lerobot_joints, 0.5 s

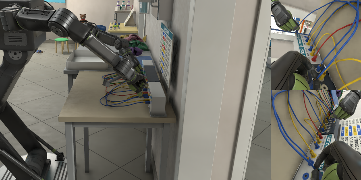R joints 98 40 -145 64 15 32 30, 625 -294 86, 56 -2 -83, 2 100 -1, 0, tips 18 36 107, 19 54 108, 7 44 67, -10 42 60, -22 40 54. L joints 65 18 -79 68 75 -36 -59, 624 -10 83, 55 -1 -83, 2 100 0, 0, tips 17 -36 107, 19 -54 108, 6 -44 67, -10 -41 60, -21 -41 54. Torso joints 463. Base. Camera 500 -1598 597, 7 94 -34, 100 -6 3
{"right_j1.pos": 97.6, "right_j2.pos": 39.9, "right_j3.pos": -144.6, "right_j4.pos": 64.1, "right_j5.pos": 15.3, "right_j6.pos": 32.3, "right_j7.pos": 29.9, "right_grip.pos": 0, "right_thumb_x.pos": 17.7, "right_thumb_y.pos": 36.1, "right_thumb_z.pos": 106.9, "right_index_x.pos": 18.7, "right_index_y.pos": 54.1, "right_index_z.pos": 108.3, "right_middle_x.pos": 6.9, "right_middle_y.pos": 44.0, "right_middle_z.pos": 67.2, "right_ring_x.pos": -9.7, "right_ring_y.pos": 41.9, "right_ring_z.pos": 59.7, "right_little_x.pos": -21.7, "right_little_y.pos": 40.2, "right_little_z.pos": 54.3, "left_j1.pos": 64.9, "left_j2.pos": 18.5, "left_j3.pos": -78.6, "left_j4.pos": 67.9, "left_j5.pos": 74.7, "left_j6.pos": -35.9, "left_j7.pos": -58.6, "left_grip.pos": 0, "left_thumb_x.pos": 17.5, "left_thumb_y.pos": -35.8, "left_thumb_z.pos": 106.7, "left_index_x.pos": 18.7, "left_index_y.pos": -54.4, "left_index_z.pos": 108.1, "left_middle_x.pos": 6.2, "left_middle_y.pos": -43.9, "left_middle_z.pos": 67.4, "left_ring_x.pos": -10.1, "left_ring_y.pos": -41.2, "left_ring_z.pos": 60.0, "left_little_x.pos": -21.4, "left_little_y.pos": -40.7, "left_little_z.pos": 53.9, "t1.pos": 463.0, "forward.pos": 0.0, "left.pos": 0.0, "turn_left.pos": 0.0}

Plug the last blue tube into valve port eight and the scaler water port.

{"right_j1.pos": 85.4, "right_j2.pos": 36.5, "right_j3.pos": -134.7, "right_j4.pos": 50.6, "right_j5.pos": 3.7, "right_j6.pos": 40.1, "right_j7.pos": 38.2, "right_grip.pos": 0, "right_thumb_x.pos": 18.2, "right_thumb_y.pos": 39.4, "right_thumb_z.pos": 105.4, "right_index_x.pos": 20.0, "right_index_y.pos": 51.3, "right_index_z.pos": 106.3, "right_middle_x.pos": 6.9, "right_middle_y.pos": 44.1, "right_middle_z.pos": 66.8, "right_ring_x.pos": -9.8, "right_ring_y.pos": 41.9, "right_ring_z.pos": 59.7, "right_little_x.pos": -21.4, "right_little_y.pos": 40.2, "right_little_z.pos": 54.3, "left_j1.pos": 61.7, "left_j2.pos": 13.0, "left_j3.pos": -75.9, "left_j4.pos": 54.4, "left_j5.pos": 86.6, "left_j6.pos": -37.8, "left_j7.pos": -76.0, "left_grip.pos": 0, "left_thumb_x.pos": 17.6, "left_thumb_y.pos": -38.8, "left_thumb_z.pos": 105.5, "left_index_x.pos": 18.7, "left_index_y.pos": -51.3, "left_index_z.pos": 106.4, "left_middle_x.pos": 6.2, "left_middle_y.pos": -44.1, "left_middle_z.pos": 67.8, "left_ring_x.pos": -10.2, "left_ring_y.pos": -41.1, "left_ring_z.pos": 60.2, "left_little_x.pos": -20.9, "left_little_y.pos": -40.8, "left_little_z.pos": 53.9, "t1.pos": 462.9, "forward.pos": -0.1, "left.pos": 0.0, "turn_left.pos": 0.0}
